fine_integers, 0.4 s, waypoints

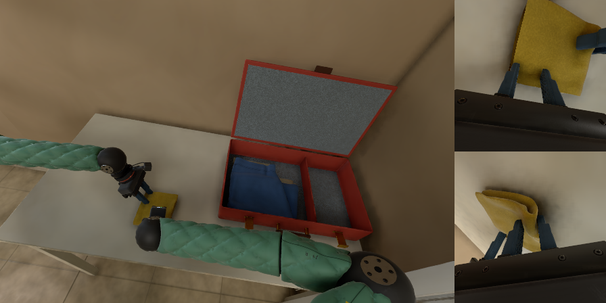R 592 -62 31, 45 29 -84, -83 -21 -52, 24. L 658 23 29, -1 -45 -89, -96 -25 14, 35. Base. Camera 357 -303 799, 64 10 -76, 30 -95 12
59169,-6248,3084,-20878,15429,-2697,2358,65787,2335,2911,21928,-16335,3839,3541,0,0,0

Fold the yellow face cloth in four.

58681,-4506,2792,-20852,16071,-4975,2357,65787,2365,2864,21927,-16333,3843,3553,0,0,-2
